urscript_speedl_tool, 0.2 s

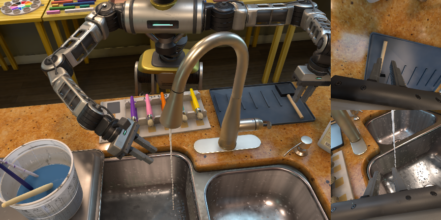R -71 674 485, 77 60 -21, -24 -2 -97, 30. L 438 650 688, -13 99 -1, -99 -13 -9, 21. Base. Camera 1626, -3 71 71, 100 4 0

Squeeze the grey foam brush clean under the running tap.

speedl(in_tool([0.000, 0.000, 0.000, 0.00, 0.00, 0.00]), a=5) # right
rq_move(185) # right
speedl(in_tool([0.004, -0.033, 0.022, 0.00, 0.00, 0.00]), a=5) # left
rq_move(205) # left
set_base([0.000, 0.000, 0.00])
